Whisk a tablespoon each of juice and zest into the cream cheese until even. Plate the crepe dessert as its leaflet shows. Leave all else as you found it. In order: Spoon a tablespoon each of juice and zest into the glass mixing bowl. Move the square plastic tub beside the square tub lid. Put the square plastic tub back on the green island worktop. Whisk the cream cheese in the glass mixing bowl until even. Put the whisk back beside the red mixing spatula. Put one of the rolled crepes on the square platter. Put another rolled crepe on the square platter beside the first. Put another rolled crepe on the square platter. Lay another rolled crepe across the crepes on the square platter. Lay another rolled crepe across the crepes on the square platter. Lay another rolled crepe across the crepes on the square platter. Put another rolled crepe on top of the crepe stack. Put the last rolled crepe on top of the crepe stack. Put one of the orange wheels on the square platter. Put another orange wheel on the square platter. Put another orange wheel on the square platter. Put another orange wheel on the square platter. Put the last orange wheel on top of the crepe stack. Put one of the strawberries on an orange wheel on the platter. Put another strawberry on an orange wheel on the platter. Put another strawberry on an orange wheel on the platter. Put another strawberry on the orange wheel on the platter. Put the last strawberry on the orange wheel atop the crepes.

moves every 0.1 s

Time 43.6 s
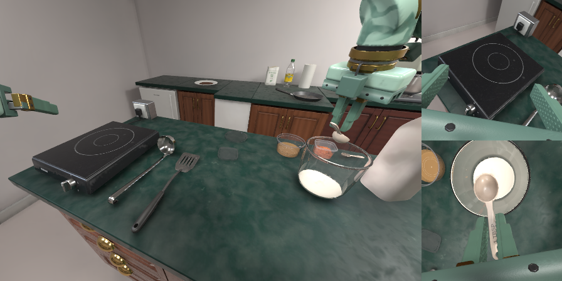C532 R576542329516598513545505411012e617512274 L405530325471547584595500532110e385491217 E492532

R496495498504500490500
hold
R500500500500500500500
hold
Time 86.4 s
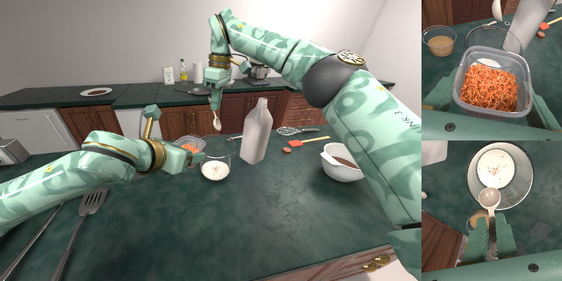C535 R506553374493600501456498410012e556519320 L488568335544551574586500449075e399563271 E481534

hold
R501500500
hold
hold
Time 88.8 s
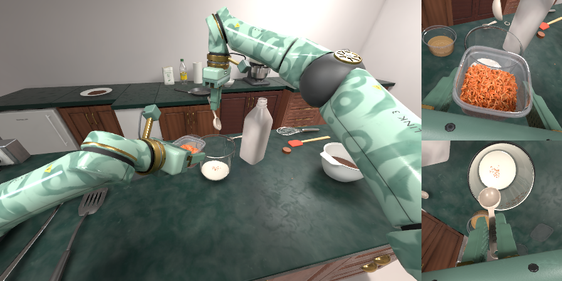C535 R505553373495600502459500409012e555518320 L486568335543551574586500449075e398564270 E481534

R499495474504481487500 L464520503498496501500
R498494468505475484500 L455524504498496501500e476515473
R498494465505473482500 L451528505499495501500e475516468
R497494466505473482500 L450528506499495501500e477512468
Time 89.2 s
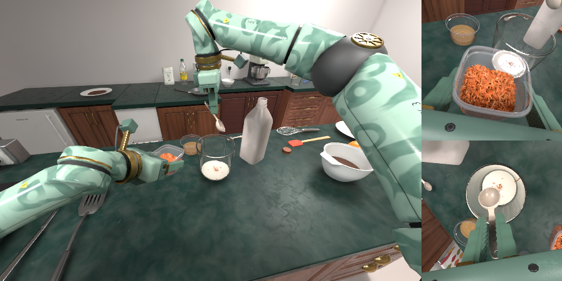C535 R505551361515598511491512401012e557512317 L469578337539553575589500454075e388569260 E481534

R497493466505473481500 L450528506498495501500
R498493466505473482500 L451528505498495501500
R497492466505473482500 L450529505498495501500
R496492468505474482500 L452529505498495501500
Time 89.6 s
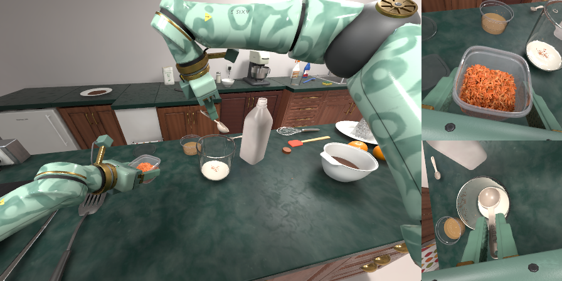C535 R503548348532590528534517407012e556503312 L448590340533556576592500460075e380572248 E481534

R496493472505477484500 L458531505498496501500
R497495477504481488500 L467533504499496501500
R499497487501489493500 L481535502
L493536500
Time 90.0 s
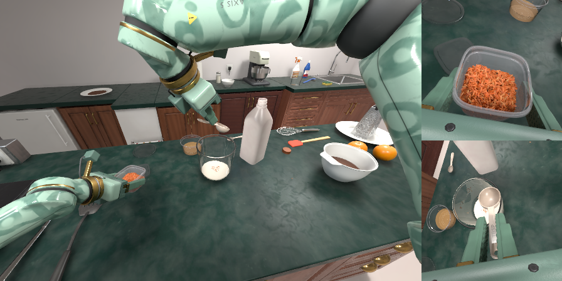C535 R502546338539582543560513421012e553496308 L434604343528558577594500465075e378575241 E481534

L500531499
L501525499
L501518499
L500512499
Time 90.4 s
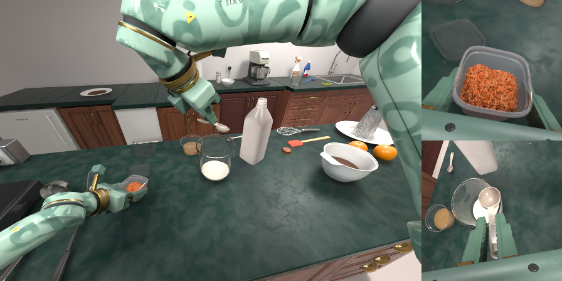C535 R502546338539582542560512421012e553496307 L434615343528557577594500465075e379580239 E481534

L500506499
L500503500500500500517
hold
hold
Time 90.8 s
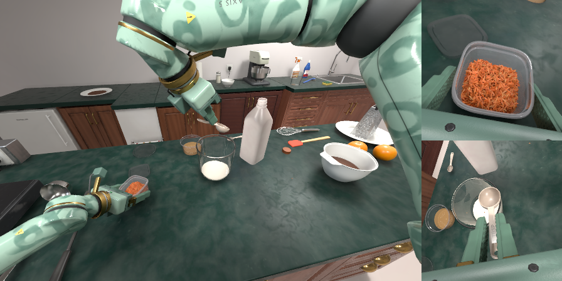C535 R502546338539582542560512421012e553496307 L434617343528557577594500465092e380581239 E481534

hold
L501499499499500500500
L500499500494500502500
L500499500488500504500
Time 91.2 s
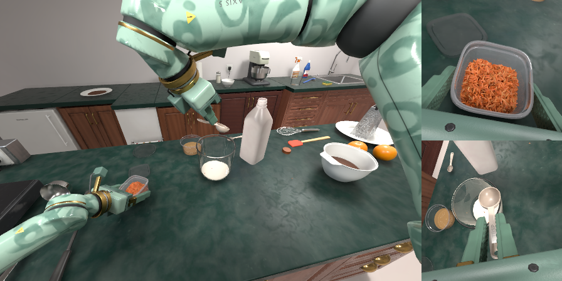C535 R502546338539582542560512421012e553496307 L434617343528560575594500465092e380580240 E481534

L500498500482500506500
L500498499478500507500e507480530
L499498498476500508500
L499498498477500509500
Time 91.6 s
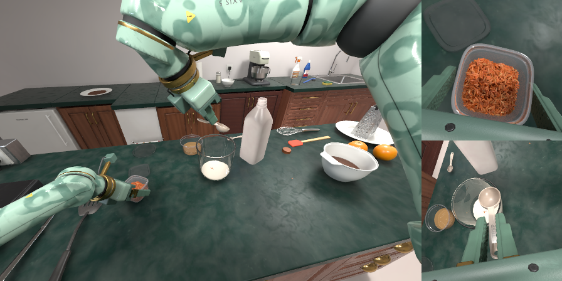C535 R502546338539582542560512421012e553496307 L434617342522578558594499465092e382572252 E481534

L499497498480500508500
L500496498484500506497
L500497498491500503500
L500499499496500501497
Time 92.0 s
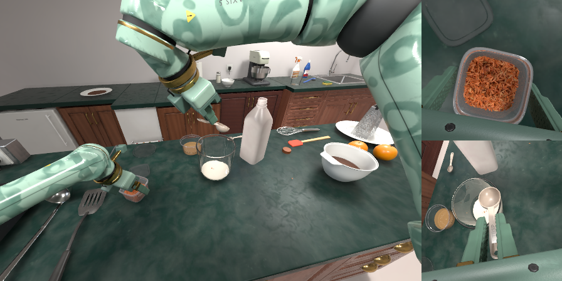C535 R502546338539582542560512421012e553496307 L434615342513593535594500465089e388565261 E481534

hold
L500499500500500500497
hold
L500499500501500500497
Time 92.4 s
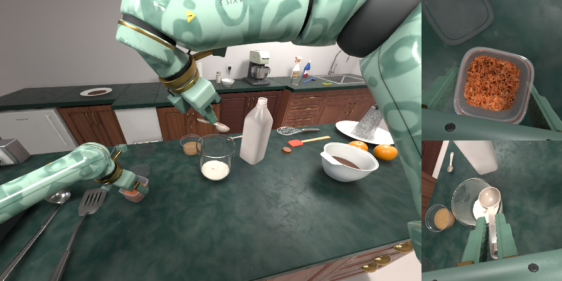C535 R502546338539582542560512421012e553496307 L434615342513593534594500465083e388565261 E481534

hold
L500500499500500500497
hold
L501500499500500500497
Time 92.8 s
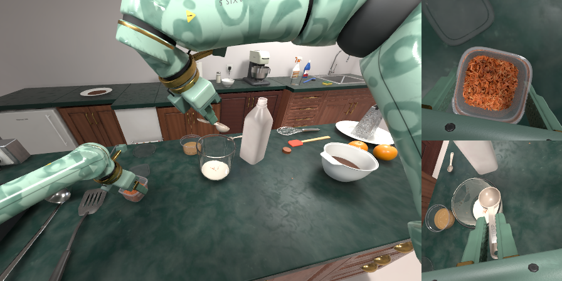C535 R502546338539582542560512421012e553496307 L434615342513593535594500465077e388565261 E481534

hold
L500498500
L500489500
L500477500
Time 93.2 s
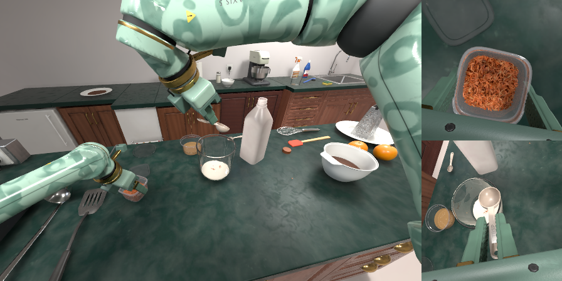C535 R502546338539582542560512421012e553496307 L434614342513593535594500465076e388564261 E481534

L500466500
L500462500
L500464500
L500470499
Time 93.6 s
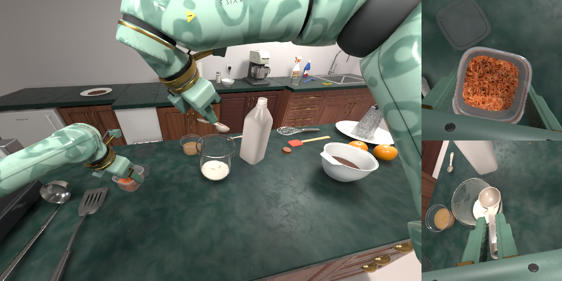C535 R502546338539582542560512421012e553496307 L434600342513593535594500465076e387557262 E481534

L500483499
L500493500
hold
hold
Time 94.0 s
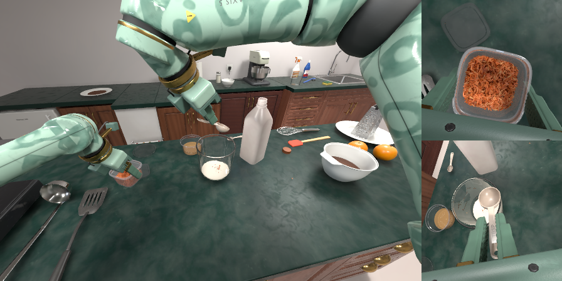C535 R502546338539582542560512421012e553496307 L434595342513593535594500465076e387554263 E481534

hold
hold
hold
R501499499
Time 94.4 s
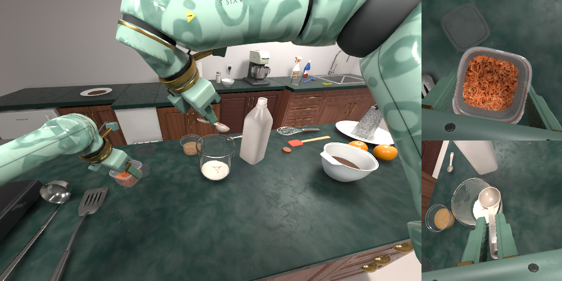C535 R502546338539582542560512421012e553496307 L434595342513593535594500465076e387554263 E481534

hold
hold
hold
hold
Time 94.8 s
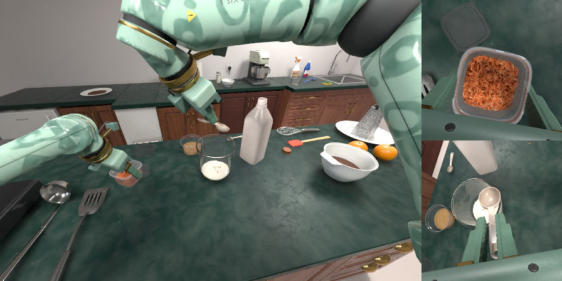C535 R502546338539582542560512421012e553496307 L434596342513593535594500465076e387554263 E481534

hold
hold
hold
hold
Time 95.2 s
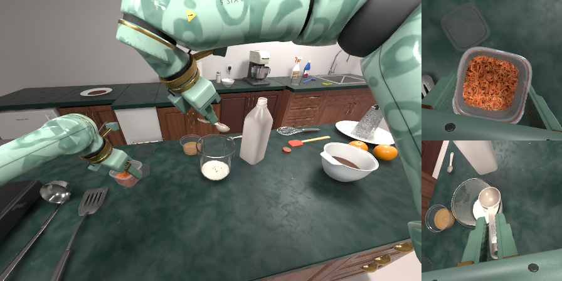C535 R502546338539582542560512421012e553496307 L434596342513593535594500465076e387554263 E481534

hold
hold
hold
hold
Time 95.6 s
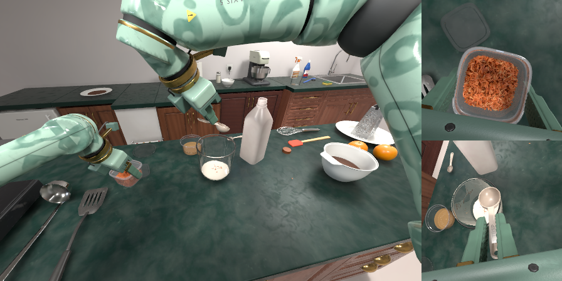C535 R502546338539582542560512421012e553496307 L434596342513593535594500465076e387554263 E481534

hold
hold
hold
hold
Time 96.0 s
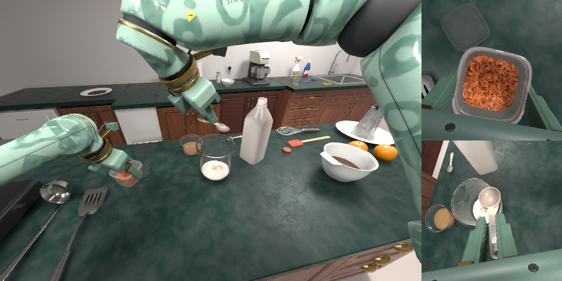C535 R502546338539582542560512421012e553496307 L434596342513593535594500465076e387554263 E481534

hold
hold
hold
hold
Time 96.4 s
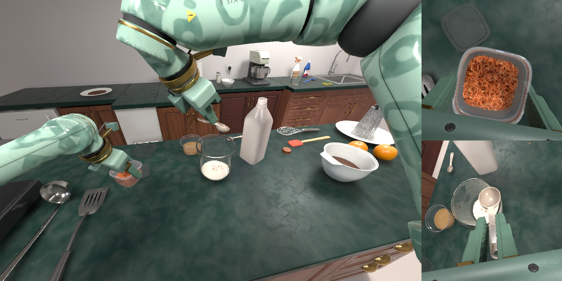C535 R502546338539582542560512421012e553496307 L434596342513593535594500465076e387554263 E481534

hold
hold
hold
hold
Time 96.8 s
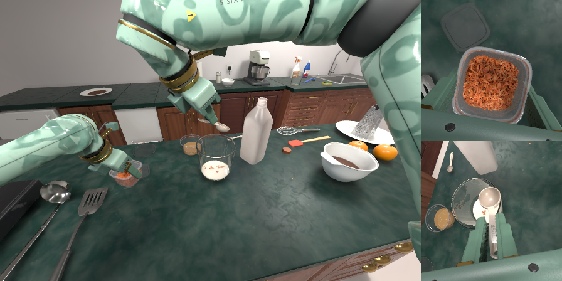C535 R502546338539582542560512421012e553496307 L434596342513593535594500465076e387554263 E481534

hold
hold
hold
hold
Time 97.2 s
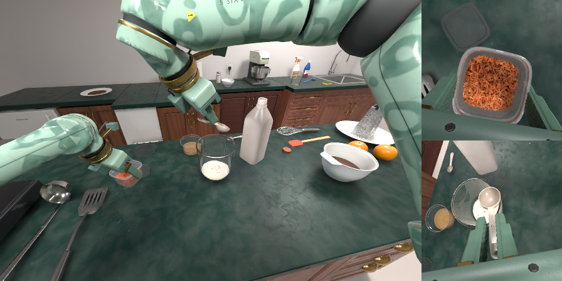C535 R502546338539582542560512421012e553496307 L434596342513593535594500465076e387554263 E481534

hold
hold
hold
hold
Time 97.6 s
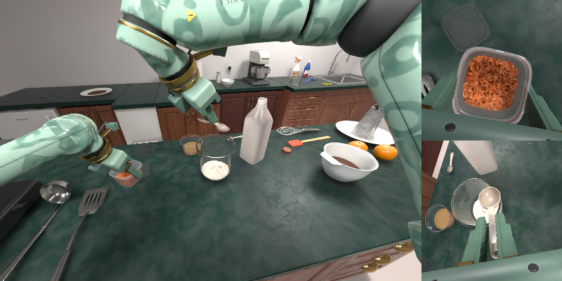C535 R502546338539582542560512421012e553496307 L434596342513593535594500465076e387554263 E481534

hold
hold
hold
hold
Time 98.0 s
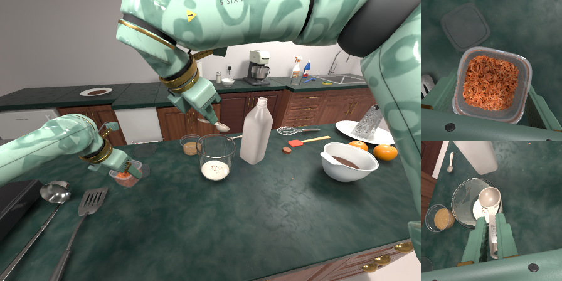C535 R502546338539582542560512421012e553496307 L434596342513593535594500465076e387554263 E481534

hold
hold
hold
hold
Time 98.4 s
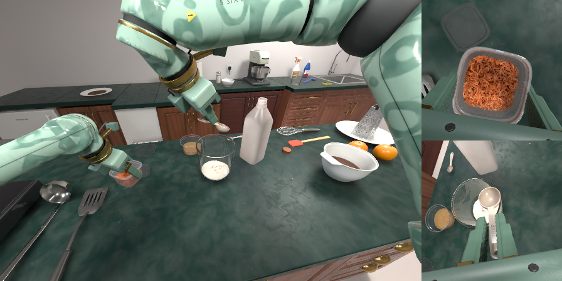C535 R502546338539582542560512421012e553496307 L434596342513593535594500465076e387554263 E481534

hold
hold
hold
hold
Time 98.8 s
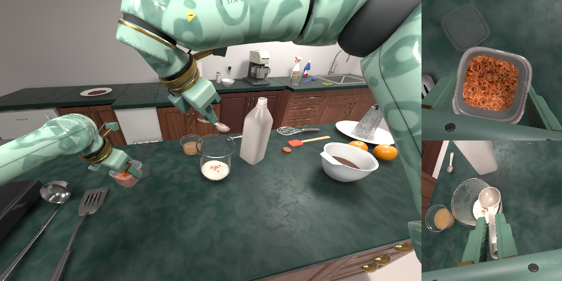C535 R502546338539582542560512421012e553496307 L434596342513593535594500465076e387554263 E481534

hold
hold
hold
hold
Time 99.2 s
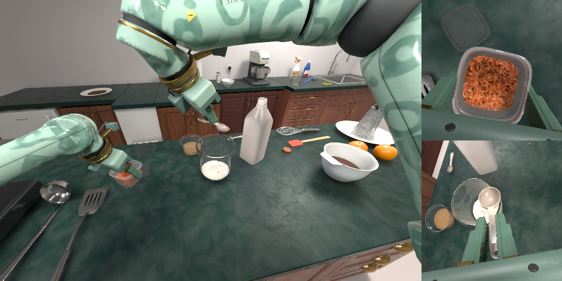C535 R502546338539582542560512421012e553496307 L434596342513593535594500465076e387554263 E481534

hold
hold
hold
hold
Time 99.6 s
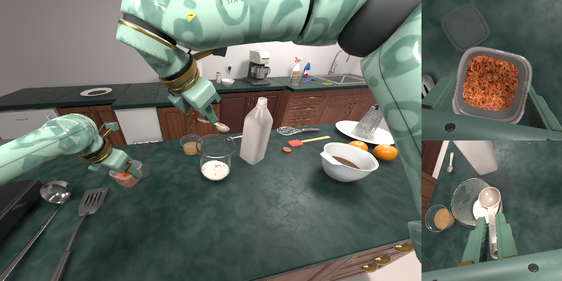C535 R502546338539582542560512421012e553496307 L434596342513593535594500465076e387554263 E481534

hold
R503501501501497500500 L488496499500494500500
R505502502502494499500 L473493498500488500500
R507502503503490499500 L457489497500483501500
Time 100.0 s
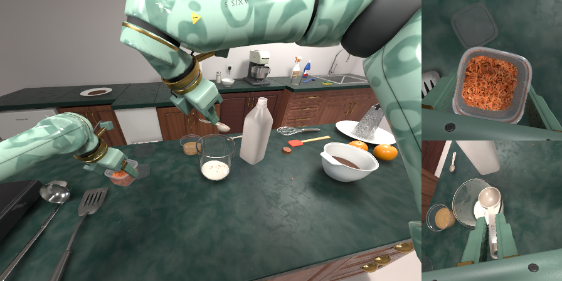C535 R503546339538581545563513424012e555496307 L428594342510593536596500473076e385553261 E481534

R508502504504488498500 L448487497500479501500
R510503504504487498500 L443486497500477500500
R511504504503487498500 L441487497500476500500
R510503505503487498500 L442488496500477500500
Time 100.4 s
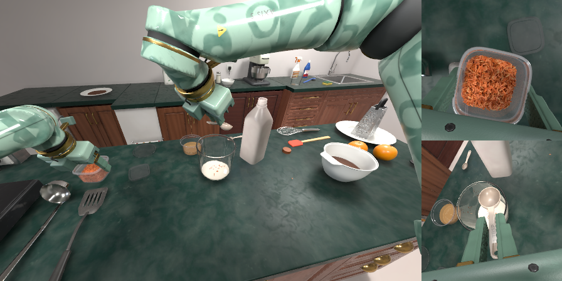C535 R506548340532578554575514435012e563497308 L408590341500593537600500500076e379549254 E481534

R509503505503487498500 L442489496500477501500
R509503504504487498500 L441489496500476501500e494489490
R510503504504487498500 L442490496500476501500
R510503504503487498500 L441491495500476501500
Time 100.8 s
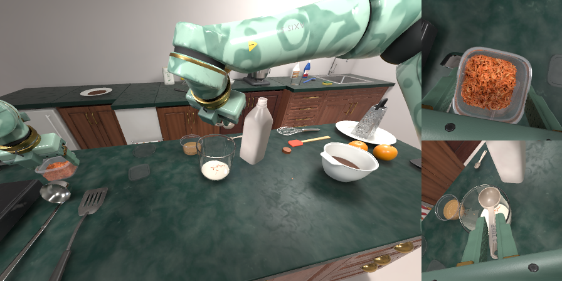C535 R511549343521574564587515454012e571499308 L381585340486593534593500538076e377546250 E481534

R509503504503487498500 L442492495500477501500
R509503504503487498500 L442492496500476501500
R509504504504487498500 L443492496500477501500
R508503503503489499500 L454494496500481501500
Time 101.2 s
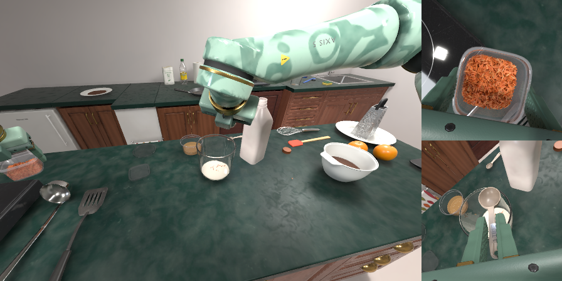C535 R514551345511570571595514472012e581502308 L356582338476593527575500567076e378543252 E481534

R506502502502491499500 L465495497500486501500
L481497498501492501500
L494498500501497501500
L500500500
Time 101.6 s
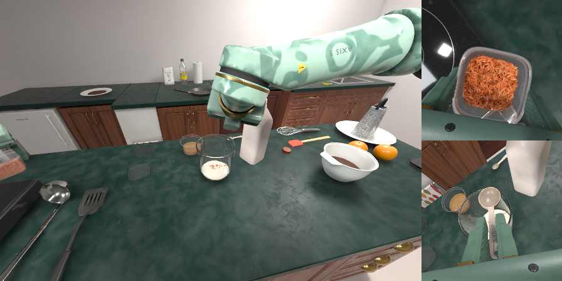C535 R516551345506569572597513480012e585504307 L347581338472593524565500576076e380543255 E481534

hold
hold
hold
R501500500 L501499500
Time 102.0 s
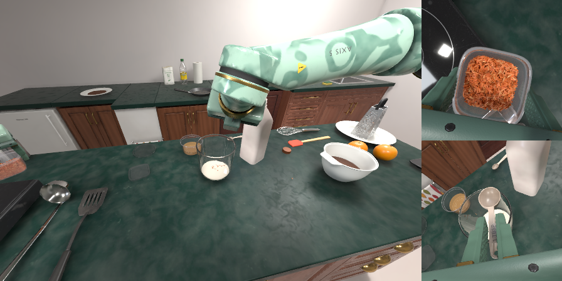C535 R516551345506569572597513480012e585504307 L347581338472593524565500576076e380543255 E481534

hold
hold
hold
hold
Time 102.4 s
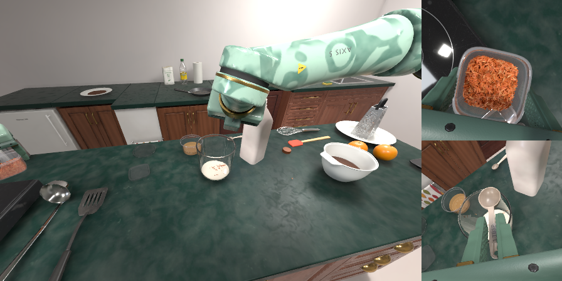C535 R516551345506569572597513479012e585504307 L347581338472593524565500576076e380543255 E481534

L500499500
hold
B500500499
B500496491
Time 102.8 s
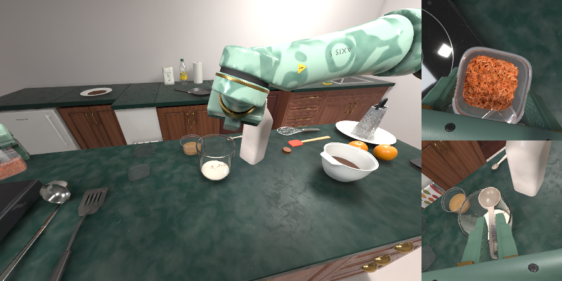C535 R516551345506569572597513479012e585504307 L347581338472593524565500576076e380543255 E481534

B500490476
B500484458
B499478443
R503500501 B499474433
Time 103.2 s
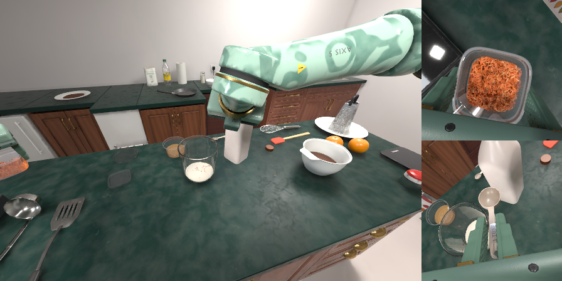C535 R516551345506569572597513479012e585504307 L347581338472593524565500576076e381543255 E481534

B499473431
B499474432
B499476438
B499481451
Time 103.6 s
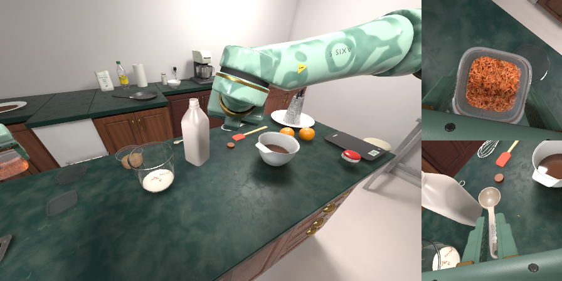C535 R516552346506569572597513480012e585504307 L347581338471593524565500576076e380543255 E481534

B499487466
B500494484
B501496489
B503492479
